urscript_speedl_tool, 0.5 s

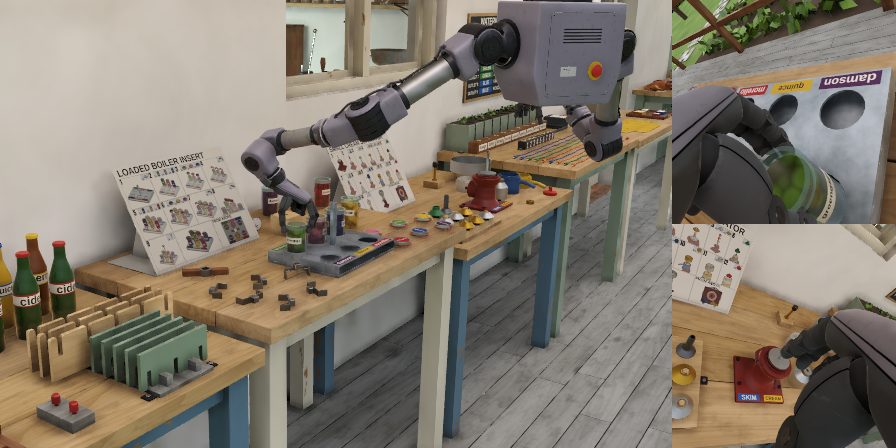R 668 392 2722, -3 100 6, -43 -6 90, 96, tips 15 -12 123, 26 105 124, 5 106 125, -16 106 122, -40 102 103. L -96 611 2087, -1 100 1, -98 -1 -19, 51, tips 16 -12 125, 23 -77 126, 5 -78 125, -12 -43 56, -28 -40 51. Base. Camera 709, 0 28 96, 100 -2 0

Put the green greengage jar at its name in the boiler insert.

speedl(in_tool([0.000, 0.000, 0.000, 0.00, 0.00, 0.00]), a=5) # right
rq_move(0) # right
set_thumb([0.000, 0.000, 0.000]) # right
set_index([0.000, 0.000, 0.000]) # right
set_middle([0.000, 0.000, 0.000]) # right
set_ring([0.000, 0.000, 0.000]) # right
set_little([0.000, 0.000, 0.000]) # right
speedl(in_tool([-0.014, -0.006, -0.072, 0.00, 0.00, -0.02]), a=5) # left
rq_move(88) # left
set_thumb([0.000, 0.016, -0.002]) # left
set_index([0.002, -0.019, 0.000]) # left
set_middle([0.000, -0.020, 0.001]) # left
set_ring([0.000, 0.002, 0.008]) # left
set_little([0.000, 0.002, 0.006]) # left
set_base([0.000, 0.000, 0.000])
